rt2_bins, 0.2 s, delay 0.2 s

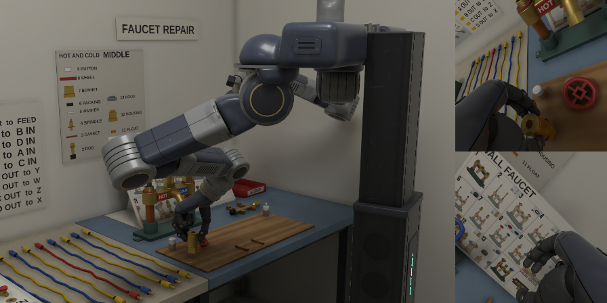R 491 -302 1093, 0 0 -100, 100 -5 0, 30, tips 15 24 124, 24 69 126, 6 69 125, -10 40 66, -21 39 60. L 355 70 884, 0 0 -100, -99 -13 0, 24, tips 15 -27 124, 24 -66 126, 6 -66 126, -10 -43 56, -22 -41 51. Base. Camera -394 1158 1380, 50 -84 -20, -86 -51 0

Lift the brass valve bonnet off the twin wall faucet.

0 128 128 128 128 128 128 175 128 128 128 128 128 128 128 128 128 128 128 128 128 128 128 128 128 124 128 128 128 231 128 128 128 128 128 128 128 128 128 128 128 128 128 128 128 128 128 128
